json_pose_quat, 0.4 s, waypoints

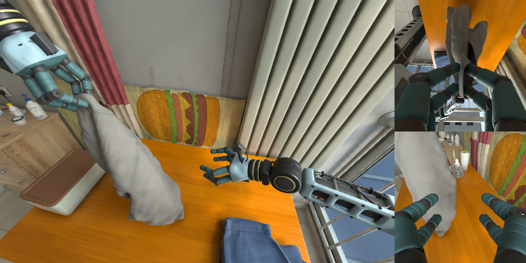R 457 11 341, 34 86 -38, 93 -36 0, 62, tips 19 -39 131, 19 39 131, -19 39 131, -19 -38 131. L 392 314 585, 0 -37 -93, 100 0 0, 0, tips 18 10 129, 19 -7 128, -19 -8 129, -19 8 129. Base. Head 8 40. Camera 138 13 749, 76 11 -64, 14 -99 0
{"right": {"position": [0.457, 0.011, 0.341], "rotation": [0.316, -0.685, -0.467, -0.461], "gripper": 0.062, "thumb": [0.019, -0.039, 0.131], "index": [0.019, 0.039, 0.131], "middle": [-0.019, 0.039, 0.131], "ring": [-0.019, -0.038, 0.131]}, "left": {"position": [0.392, 0.314, 0.585], "rotation": [0.133, 0.696, 0.693, -0.134], "gripper": 0.000, "thumb": [0.018, 0.010, 0.129], "index": [0.019, -0.007, 0.128], "middle": [-0.019, -0.008, 0.129], "ring": [-0.019, 0.008, 0.129]}, "base": [0.000, 0.000, 0.000], "head": [0.139, 0.697]}

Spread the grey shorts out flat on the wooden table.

{"right": {"position": [0.457, -0.014, 0.340], "rotation": [0.333, -0.669, -0.475, -0.465], "gripper": 0.070, "thumb": [0.019, -0.043, 0.131], "index": [0.019, 0.043, 0.131], "middle": [-0.019, 0.043, 0.131], "ring": [-0.019, -0.043, 0.131]}, "left": {"position": [0.392, 0.314, 0.586], "thumb": [0.019, -0.008, 0.120], "index": [0.019, 0.018, 0.113], "middle": [-0.019, 0.018, 0.112], "ring": [-0.019, -0.019, 0.112]}, "head": [0.137, 0.697]}
